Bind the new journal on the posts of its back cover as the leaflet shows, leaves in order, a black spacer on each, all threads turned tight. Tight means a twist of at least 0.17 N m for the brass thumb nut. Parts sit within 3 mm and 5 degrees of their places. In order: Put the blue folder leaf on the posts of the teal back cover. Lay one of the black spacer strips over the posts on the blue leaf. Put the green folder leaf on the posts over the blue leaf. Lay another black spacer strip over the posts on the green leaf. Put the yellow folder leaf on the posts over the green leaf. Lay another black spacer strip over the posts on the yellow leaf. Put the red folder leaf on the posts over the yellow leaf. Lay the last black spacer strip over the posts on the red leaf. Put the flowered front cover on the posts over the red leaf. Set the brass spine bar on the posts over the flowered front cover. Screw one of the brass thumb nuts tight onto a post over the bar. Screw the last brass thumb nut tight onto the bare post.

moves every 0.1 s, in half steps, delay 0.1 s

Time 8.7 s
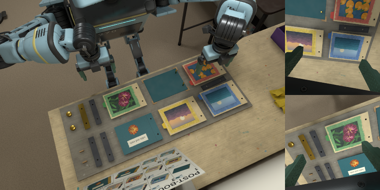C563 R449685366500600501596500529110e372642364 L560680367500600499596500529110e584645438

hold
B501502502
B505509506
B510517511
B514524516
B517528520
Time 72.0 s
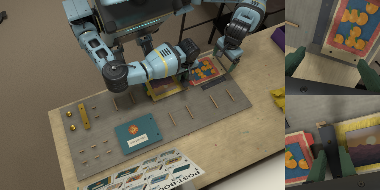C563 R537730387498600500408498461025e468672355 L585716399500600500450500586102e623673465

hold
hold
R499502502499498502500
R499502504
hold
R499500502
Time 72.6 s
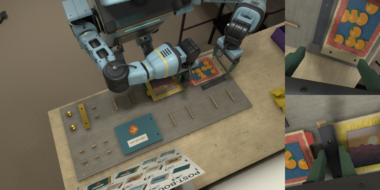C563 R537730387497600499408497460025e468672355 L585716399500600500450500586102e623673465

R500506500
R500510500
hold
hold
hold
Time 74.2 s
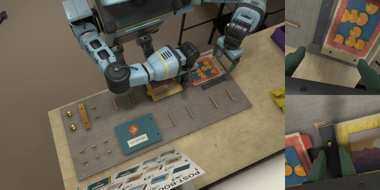C563 R537735387496600499408496461025e469675355 L585716399500600500450500586102e623673465

hold
hold
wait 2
R498466499 L500500500500500500508
R492436493500492500500 L497502503
R464438469500462500500 L482518517500508500500
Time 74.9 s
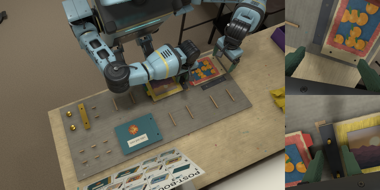C563 R537728387496600499409496459036e468671355 L585716399500600500450500586110e623673465

R432458444502430501500 L466536533501516498500
R413476426503412499500 L461538535503518499500
R406488422503404499500 L466532531502516501500
R407494425502404501500 L481518519499510502500
R411492426502406501500 L493506508
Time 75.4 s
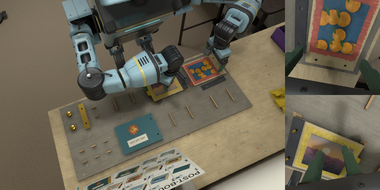C563 R514721368498600499466499406036e442670344 L577724407501600500462500592110e623676468

R413492427502408501500
R412494428502410501500
R415494432500412500500
R417492432500414500500
R422492436500420500500
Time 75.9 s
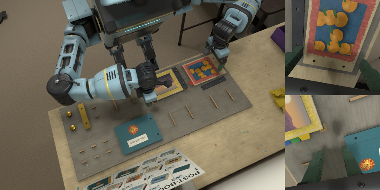C563 R491719349499600500547501412036e415673343 L576724407500600500462500592110e623676468

R436494445500432500500e437496511
R451498458499448502500
R472498478499470502500
R492498493
hold
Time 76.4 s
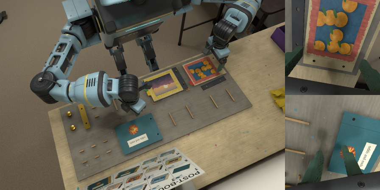C563 R480718339498600501578502437036e404672345 L576724407500600500462500592110e623676468

hold
L498528499501500498491
L496554501
L497554501500498500500
L499538502
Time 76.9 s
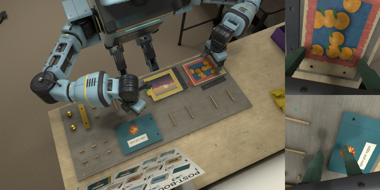C563 R480718339498600500577502437036e404672345 L576732407501600500461500592101e623679468

L499520502
L498506499
hold
L500500500
L500500500500500500460
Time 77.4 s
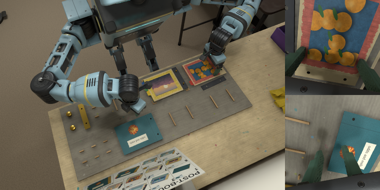C563 R480718339498600500577502437036e404672345 L576735407501600500461500592101e623680468

L500500500500500500460
L500500500500500500460
L500500500500500500490
L500500500500500500490
L500500500500500500490
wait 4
L498468499e499480496
L487438494
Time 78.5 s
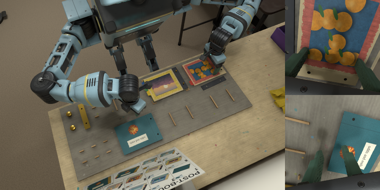C563 R480718339498600500577502437036e404672345 L576734407501600501461500592091e623679468

L450446479
L413472463
L391490453e467490373
L386496451
L383500452
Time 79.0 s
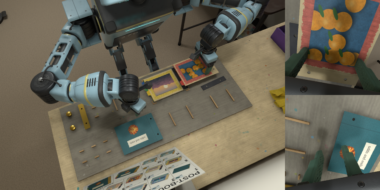C563 R480718339498600500577502437036e404672345 L556725399501600500461500592091e616675441

L385500453
L391500455e424496394
L400504458e426494412
L432514471
L465522484
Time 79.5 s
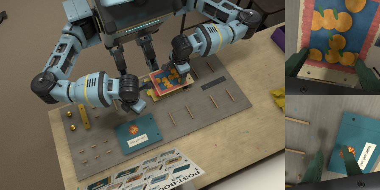C563 R480718339498600500577502437036e404673345 L527725387501600500461500592091e597675415

L489518494
hold
L500500500
hold
hold
L503502503
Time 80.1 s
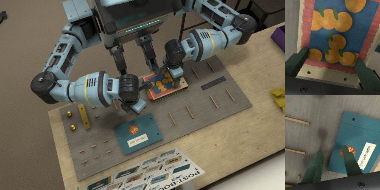C563 R480718339498600500577502437036e404673345 L525728385501600500461500592091e596676413

L505502504497502501500
hold
L502500501500500500500
L500504500
L500508500
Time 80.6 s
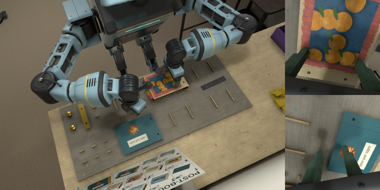C563 R480718339498600500577502437036e404673345 L525729386501600499462501592091e597677414

L500506500
L500502500
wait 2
L500506500
L500512500
L502510501
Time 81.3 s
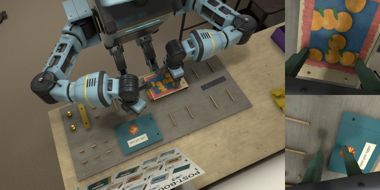C563 R480718339498600500577502437036e404673345 L525731386501600499462501592091e597678414

L503506499
L500508500
L498510499
hold
L500502500
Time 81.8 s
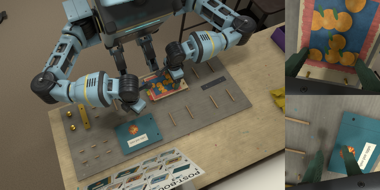C563 R480718339498600500577502437036e404673345 L525733386501600500462501592091e597679414

L500500500500500500500
hold
L500502500500500500511
hold
L500500500
hold
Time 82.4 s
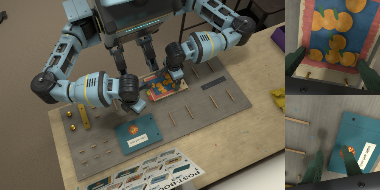C563 R480718339498600500577502437036e404673345 L525733386501600500462501592102e597679414

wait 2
L500472500500500500462
L508446501
L540450499
L577470498500498500500
L600488498
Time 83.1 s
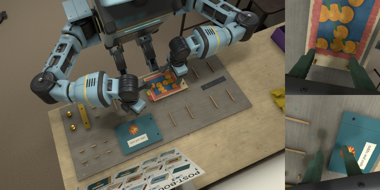C563 R480718339498600500577502437036e404673345 L534724386501600500461501592064e603675420

L609500496500498500500e557496576
L613506496
L613506496501496498500
L608508498
L600508498500498500500
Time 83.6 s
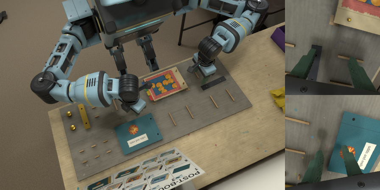C563 R480718339498600500577502437036e404673345 L564725385501600500459500591064e616676441

L579506497
L556502498
L528500499
hold
hold
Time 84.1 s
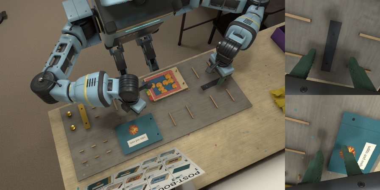C563 R480718339498600500577502437036e404673345 L577725385500600500458500591064e619677449

hold
hold
L503518499500498500472
L505536497
L507542498e503510505
L507538498
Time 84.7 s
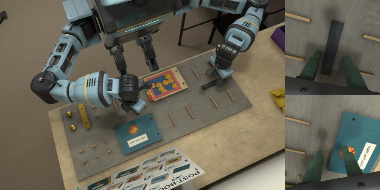C563 R480718339498600500577502437036e404673345 L578732384500600500458500591036e619679449

L505534497
R500500500 L501530498
L500518500
hold
hold
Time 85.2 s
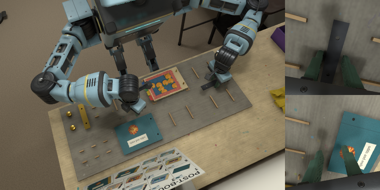C563 R480718339498600500577502437036e404673345 L578737384501600500458500591036e619681449

L500500500500498500464
hold
hold
hold
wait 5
L500470500
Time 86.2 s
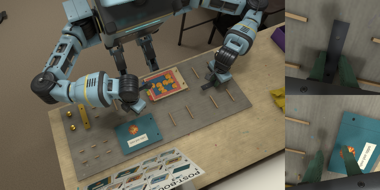C563 R480718339498600500577502437036e404673345 L578737384501600500457500590025e619681449

L496442501500496500500
L475440504500474500500
L451456509500448500500
L432476509501430498500e488482466
L423492510501422498500
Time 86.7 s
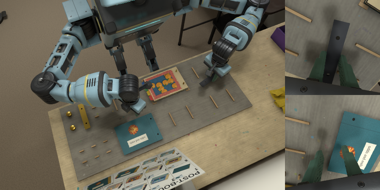C563 R480718339498600500577502437036e404673345 L569725385501600500429501571025e618676445

L420500513500418500500
L420502513499416502500
L420500511499414502500
L422500512500416500500e469490447
L424500513500420500500
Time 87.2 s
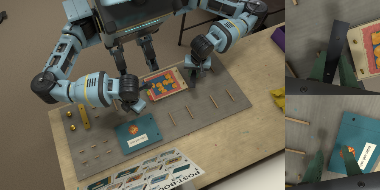C563 R480718339498600500577502437036e404673345 L547725389501600500400501500025e611675431

L433502511500430500500
L456514506500452500500
L478524503500474500500
L491518501499488502500
hold
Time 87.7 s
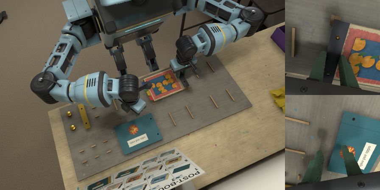C563 R480719339498600500577502437036e404673345 L537729390501600500408501462025e605676423

hold
hold
L499500502
L499502502
L499506502
L500510500
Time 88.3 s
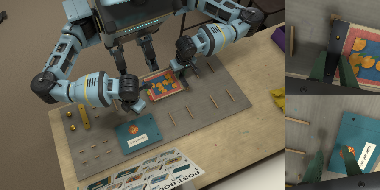C563 R480718339498600500577502437036e404673345 L536729390501600500408501461025e605677424

hold
hold
hold
L500506500499500502500
L500512500499500504500
L500510500
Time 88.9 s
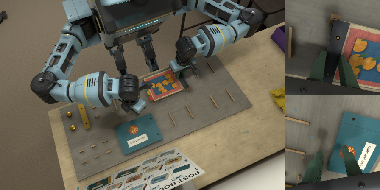C563 R480718339498600500577502437036e404673345 L536731390500600500408500461025e606678424

L498506499
L498506499
L500508500
hold
hold
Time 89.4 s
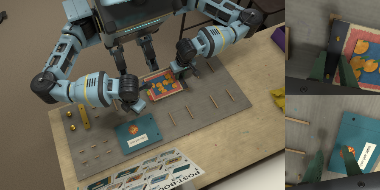C563 R480718339498600500577502437036e404673345 L536733390499600500408499461025e606679424

hold
L500500500500500500511
hold
hold
hold
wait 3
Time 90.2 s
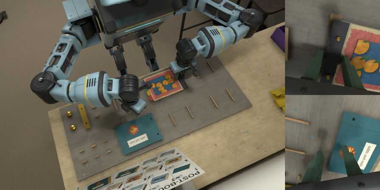C563 R480718339498600500577502437036e404673345 L536733390499600499408499461036e606679424

hold
R482506471500510500528 L499468497500502500528
R461512440500524500500 L495438490500508500500
R444516416500534500500 L478446453498538499500e473466468
R438518403500538500500 L459474415499570497500e446480440
R436520396500538500500 L450492392501588498500e427496427
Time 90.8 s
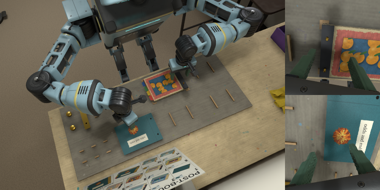C563 R470721323498600501561502421064e398674347 L532723380500600499401500489064e600673417

R436520403500538500500 L449502388501592498500e424504432
R450514422498530499500 L449502388498594499500e416504436
R463510446498522499500 L450504391498592499500e413500444
R482504471 L453504396498588499500
L454504398498584499500
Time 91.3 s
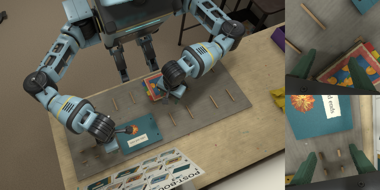C563 R458725304499600501540502408064e395676347 L518723351500600500427500568064e577673400

L461506415500572500500
R500500500 L471504435498554499500
L484502461498532499500
R500500500500502500500 L495502484498512499500
hold
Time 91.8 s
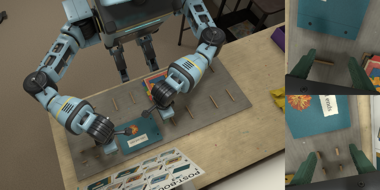C563 R458725304499600501539501408064e395676347 L511724336501600501461500592064e561674395

R502500501500500500500
hold
R505510504 L494510498499500502500
R511524506501500496500 L489524496499500504500
R515534505502498494500 L485534493499500504500
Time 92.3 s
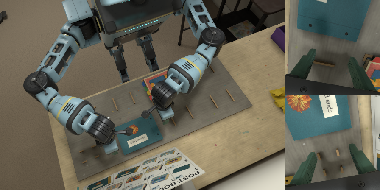C563 R460728305500600502539501408064e395677347 L510726336499600500461500592064e561675394

R515536505502498494500 L484536492497498503500
R513532506 L487532496497498503500
R507524504 L492526497499500504500
R504520501 L496520499
R502518501 L499518497
